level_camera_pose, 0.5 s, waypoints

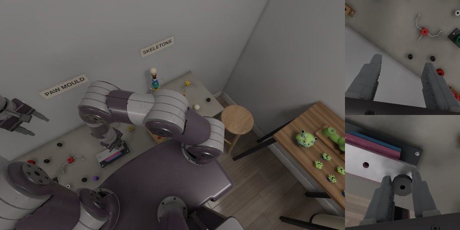R -289 797 217, 0 100 0, 45 0 89, 27. L -528 551 225, 0 100 1, -49 1 -87, 58. Base. Camera 889, 0 90 44, 100 0 0
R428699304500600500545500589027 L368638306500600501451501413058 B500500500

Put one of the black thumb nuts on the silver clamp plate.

R428701304500600500545500589000
